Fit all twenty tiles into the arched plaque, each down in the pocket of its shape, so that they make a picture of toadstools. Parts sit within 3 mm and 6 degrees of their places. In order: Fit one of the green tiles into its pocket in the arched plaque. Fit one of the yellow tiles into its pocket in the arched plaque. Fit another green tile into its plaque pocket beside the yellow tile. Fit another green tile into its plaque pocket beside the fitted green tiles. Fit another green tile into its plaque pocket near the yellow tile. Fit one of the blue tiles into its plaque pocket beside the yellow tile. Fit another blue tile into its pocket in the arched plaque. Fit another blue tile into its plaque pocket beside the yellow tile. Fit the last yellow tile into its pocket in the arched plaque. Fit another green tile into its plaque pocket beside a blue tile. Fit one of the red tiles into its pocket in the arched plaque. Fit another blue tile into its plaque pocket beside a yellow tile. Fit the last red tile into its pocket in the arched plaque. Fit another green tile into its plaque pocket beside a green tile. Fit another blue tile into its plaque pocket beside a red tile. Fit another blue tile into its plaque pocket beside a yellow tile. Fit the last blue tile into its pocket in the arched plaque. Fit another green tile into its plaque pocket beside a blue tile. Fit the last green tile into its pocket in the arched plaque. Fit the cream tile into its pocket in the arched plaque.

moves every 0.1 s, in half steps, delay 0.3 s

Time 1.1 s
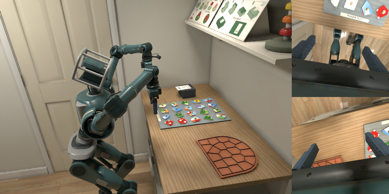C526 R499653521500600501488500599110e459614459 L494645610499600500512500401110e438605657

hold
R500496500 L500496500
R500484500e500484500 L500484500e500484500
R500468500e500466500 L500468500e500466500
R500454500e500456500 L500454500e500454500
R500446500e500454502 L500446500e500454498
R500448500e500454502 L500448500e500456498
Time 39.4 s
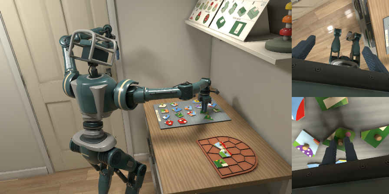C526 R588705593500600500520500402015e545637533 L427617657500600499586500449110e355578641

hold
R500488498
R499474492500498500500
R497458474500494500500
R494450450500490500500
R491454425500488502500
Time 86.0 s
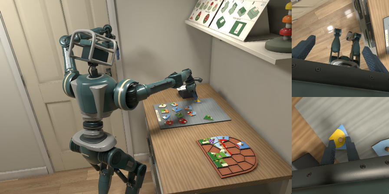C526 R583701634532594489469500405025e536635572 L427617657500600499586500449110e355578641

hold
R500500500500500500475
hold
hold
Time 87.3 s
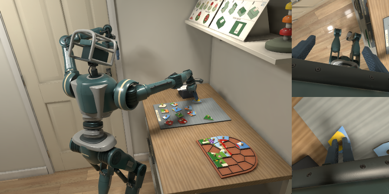C526 R584701633533594489469500405011e536636572 L427617657500600499586500449110e355578641

R500486500
hold
hold
hold
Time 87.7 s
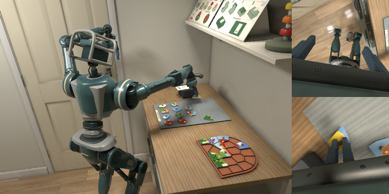C526 R584692633533594489469500405011e536632571 L427617657500600499586500449110e355578641

B497498500
B489492499
B478483498
B469475498
B463471498
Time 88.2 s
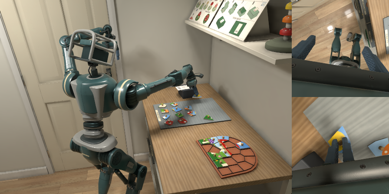C526 R584692633533594489469500405011e536631571 L427617657500600499586500449110e355578640

B461470498
B465473498
B473479498
B484488499
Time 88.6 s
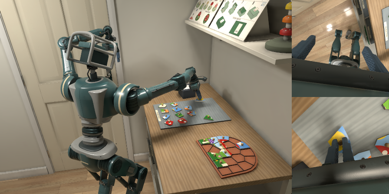C526 R587692615532594489469500405011e538631555 L430617640500600499586500449110e357578626

B494496499
hold
hold
hold
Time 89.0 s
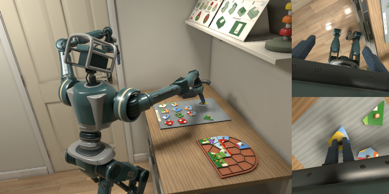C526 R589691601532594489468500405011e540631539 L432617626500600500586500448110e360578611

hold
hold
hold
R503500488
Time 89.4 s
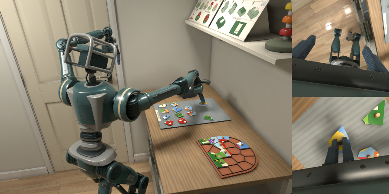C526 R589691602532594489468500405011e540631540 L432617627500600499586500448110e360578612

R507500471500496500500
R514500446500490500500
R518502425500484500500
R521502407500478502500
R522504399500474502500
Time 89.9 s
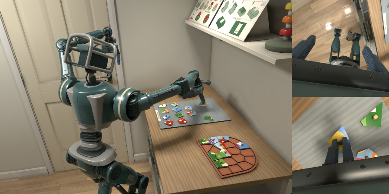C526 R589691599533594489469500405011e541631536 L432617627500600499586500448110e360578612

R524502397500472502500
R522502395498472500500
R524500395500472500500
R524500395500472500500
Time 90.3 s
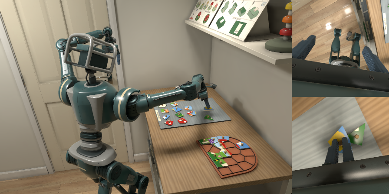C526 R594692581534594495484500401011e547630515 L432617627500600499586500448110e360578612

R524498397500472502500
R524498397498472500500
R524498397500472500500
R522498395500472500500
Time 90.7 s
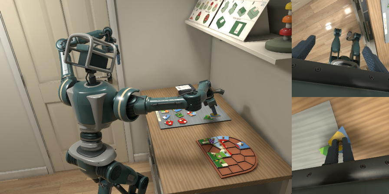C526 R599692559534594502505500400011e547632491 L432617627500600499586500448110e360578612

R522498395500472502500
R524498395498472500500
R524498397498472500500
R524500395500472500500e466526454
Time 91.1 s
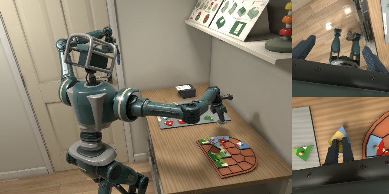C526 R604692537533594509525500403011e541637472 L432617627500600499586500448110e360578612

R522500395500472500500
R522502395500472500500
R522504395498472500500
R522506395498472500500
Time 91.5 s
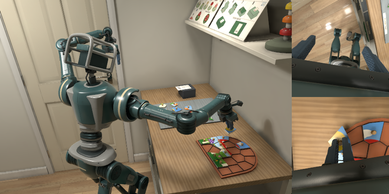C526 R609691515531594515544500410011e533642459 L432617627500600499586500448110e360578612

R522508395498470500500
R522510399500470500500e502508504
R519514407500472500500
R517518422500474500500
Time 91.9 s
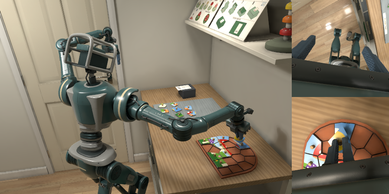C526 R613692493527594521561500421011e529645454 L432617627500600499586500448110e360578612

R512516444498482500500
R506510467498488500500
R502506486
R502502496
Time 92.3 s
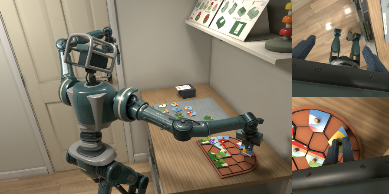C526 R618695473522594527576501435011e530645456 L432617627500600499586500448110e360577612

hold
hold
R500514504
R501528506500498500500
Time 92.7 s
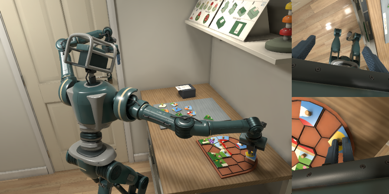C526 R619697469521594527579500439011e532644458 L432617627500600499586500448110e360577612

R500532504
R500526502
R500520502
R500514500
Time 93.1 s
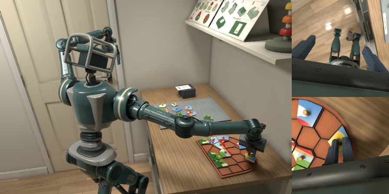C526 R619700470520594527579500439011e532644458 L432617627500600499586500448110e360577612

R500508500
R500506498
hold
hold
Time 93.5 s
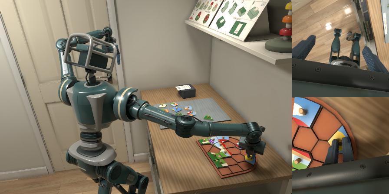C526 R619704470521594527579500439011e533644459 L432617627500600499586500448110e360577612

R500504498500500500514
hold
hold
hold
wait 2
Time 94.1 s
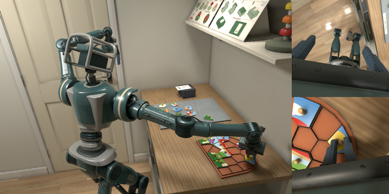C526 R619704470521594528579500439021e533644459 L432617627500600499586500448110e360577612

hold
R498486502
R497472508498500500500
R493458529496498502500
R488450550495498505500
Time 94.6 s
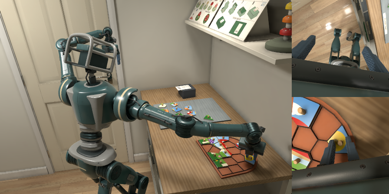C526 R619704470521594527579500439025e533644459 L432617627500600499586500448110e360577612

R481454575495496505500e498502496
R474466590493496505500
R473478600493496505500
R474486604493496505500
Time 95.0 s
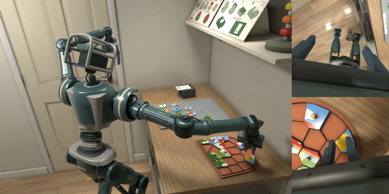C526 R617696475519595526580500440025e532643457 L432617627500600499586500448110e360577612

R472492604493494507500
R472496604493494507500
R472500602493494505500
R472504602493496505500
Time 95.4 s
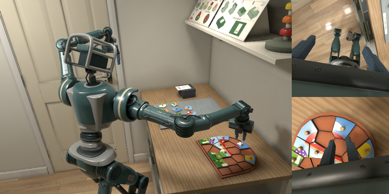C526 R612691495515597521582499442025e533643458 L432617627500600499586500448110e360578612

R472506604493496505500
R472506604495494505500
R472506604495494505500
R472508602493496507500e526478571
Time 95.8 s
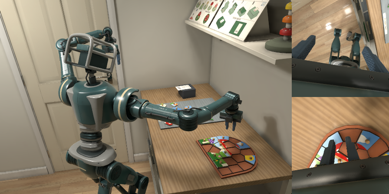C526 R606691517510598515584499446025e538639466 L432617627500600499586500448110e360578612

R472508602493496505500e527474579
R474508602493496505500
R474510602493494505500
R473512600493494505500
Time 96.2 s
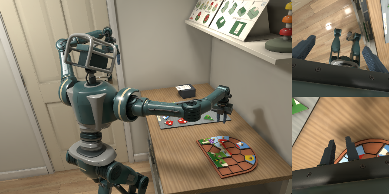C526 R599692539506599510586500449025e544635479 L432617627500600499586500448110e360578612

R474514592492496503500
R479516577492496503500
R486514554494496503500
R492510533
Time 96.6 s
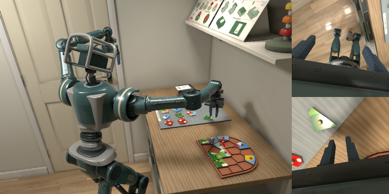C526 R594694560502600504588500452025e548631498 L432617627500600499586500448110e360577612

R496506515
hold
hold
R502514498
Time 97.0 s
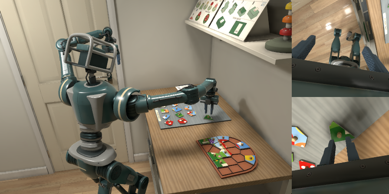C526 R590697572500600500589500454025e548632511 L432617627500600499586500448110e360577612

R502530498
R502534498
R502528500
R500518500
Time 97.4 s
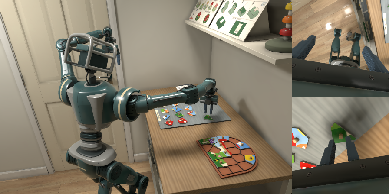C526 R590698573500600500589500454025e548632511 L432617627500600499586500448110e360577612

R500510500
R500504500
hold
R500500500500500500475
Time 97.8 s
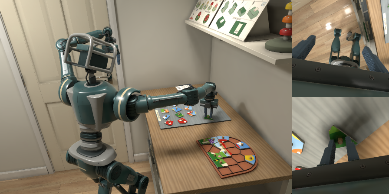C526 R590704573500600500589500454025e548634512 L432617627500600499586500448110e360577612

hold
R500500500
hold
hold
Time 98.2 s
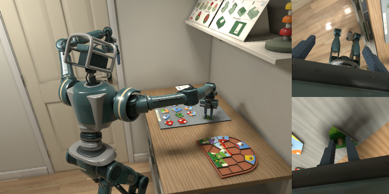C526 R590705573500600500589500454024e548635512 L432617627500600499586500448110e360577612

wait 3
R500488498
R497472492500504500500
R493456471500512500500
R486448447500520500500
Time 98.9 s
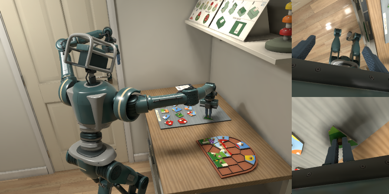C526 R590705573500600500589500454010e548635512 L432617627500600499586500448110e360577612

R479456420500528502500
R473468403500532502500
R469482393498534502500
R469490391498536500500
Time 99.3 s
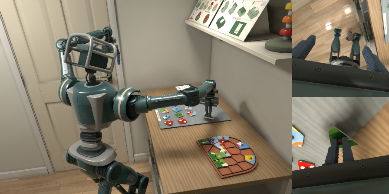C526 R589697567501600500585500447010e548632504 L432617627500600499586500448110e360577612

R469498391500536500500
R469500391500534500500
R469504391500534502500
R469506391498534502500e444546416
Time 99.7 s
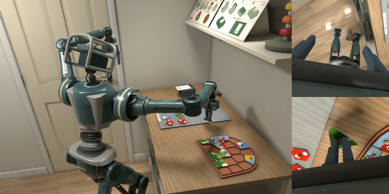C526 R583692545500600500570500428010e544634481 L432617627500600499586500448110e360578612

R471508391498534500500
R472510395500534500500
R473512403500534500500
R476512418498530500500e444532454
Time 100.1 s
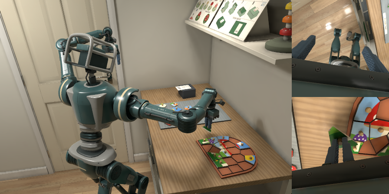C526 R577693522500600500549500413010e534642460 L432617627500600499586500448110e360578612

R483512444498522502500
R492510465500514502500
R496506484500506500500
hold
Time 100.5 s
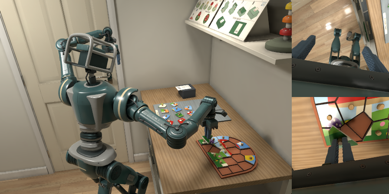C526 R571695502500600500527500404010e521650447 L432617627500600499586500448110e360578612

R500500500
hold
R500504500
R500520502
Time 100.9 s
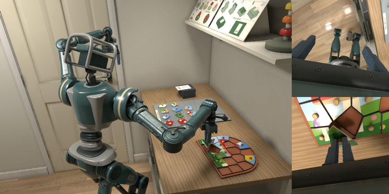C526 R570696497500600500521500402010e517652444 L432617627500600499586500448110e360578612

R500534502
R500534500
R500526500
R500520500
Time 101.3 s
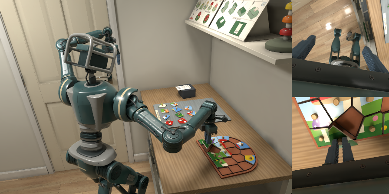C526 R570699497500600500521500402010e517652444 L432617627500600499586500448110e360577612

R500516500e500506502
R500510500
hold
hold
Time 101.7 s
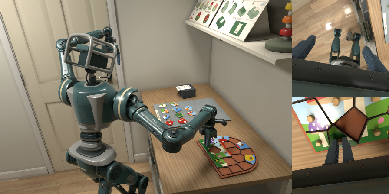C526 R570705497500600500521500402010e517652444 L432617627500600499586500448110e360577612

R500502500500500500514
R500500500
hold
hold
hold
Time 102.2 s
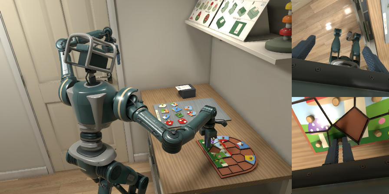C526 R570705497500600500521500402013e517652444 L432617627500600499586500448110e360577612

hold
hold
R500488502
R497472506
R491456525
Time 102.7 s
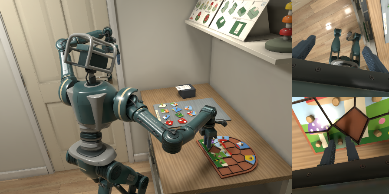C526 R570705497500600500521500402024e517652444 L432617627500600499586500448110e360577612

R483450548
R476456573e540488532
R468468590e547482539
R465482599e549474543
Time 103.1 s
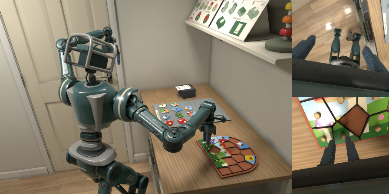C526 R569698501500600500521500402024e518651445 L432617627500600499586500448110e360577612

R463492601e552470552
R465498601
R465500601
R463502601
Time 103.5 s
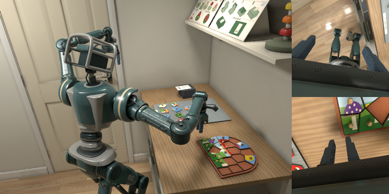C526 R562693520500600500521500402024e527647452 L432617627500600499586500448110e360578612

R466504603
R466508603
R465508599
R468510588
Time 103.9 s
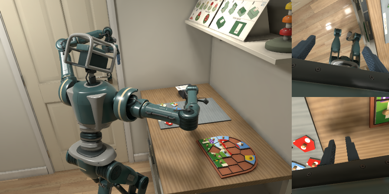C526 R555693541500600500521500402024e538639465 L432617627500600499586500448110e360577612

R475512575
R482512554e511478557
R488508534e506488534
R496502515e502494516
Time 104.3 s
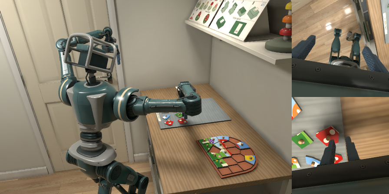C526 R548695561500600500521500402024e545632484 L432617627500600499586500448110e360577612

R498502504e500498504
hold
hold
R502518500
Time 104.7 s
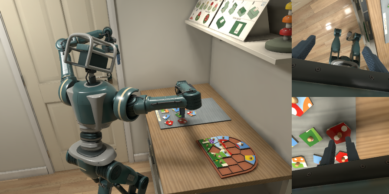C526 R546696567500600500521500402024e547629493 L432617627500600499586500448110e360577612

R504536502
R502540502
R500530502
R500520500
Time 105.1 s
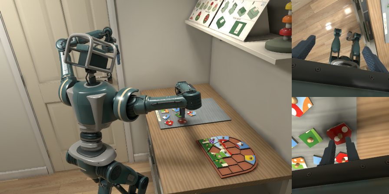C526 R546698567500600500521500402024e547629493 L432617627500600499586500448110e360578612

R500512500
hold
hold
R500500500500500500476
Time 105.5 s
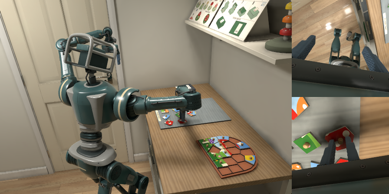C526 R546704568500600500521500402024e547631495 L432617627500600499586500448110e360578612

hold
R502502500
hold
hold
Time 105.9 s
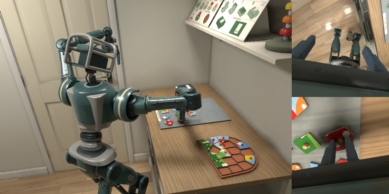C526 R546705568500600500521500402018e548631495 L432617627500600499586500448110e360578612

hold
R502490498
R505476491500496500500
R516460478500488500500
R528454463500480500500
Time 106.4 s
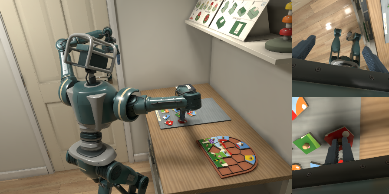C526 R546705567500600500521500402010e547631495 L432617627500600499586500448110e360578612

R540458443500472500500
R550466430500466500500
R555476423498464500500
R557484421498464500500
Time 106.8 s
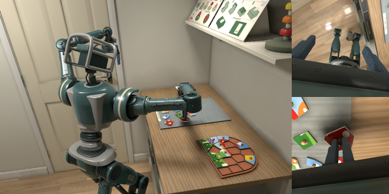C526 R550697562500600500531500405010e546631489 L432617627500600499586500448110e360578612

R557488419498464500500
R559490419500464500500
R559492421500464500500
R557494421500462500500
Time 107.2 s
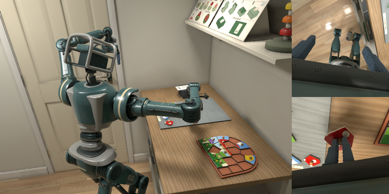C526 R562692545500600500554500416010e542635475 L432617627500600499586500448110e360578612

R557494419498462500500
R559496419498464500500e479518472
R559498421500464500500e483520478
R557500421500462500500
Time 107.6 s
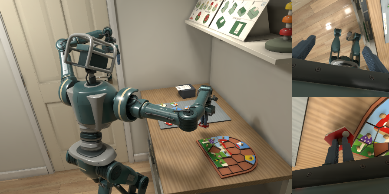C526 R574690529500600501575501433010e537640464 L432617627500600499586500448110e360578612

R557502419498462500500
R557504419498464498500
R557510419500464498500
R557516423500464500500
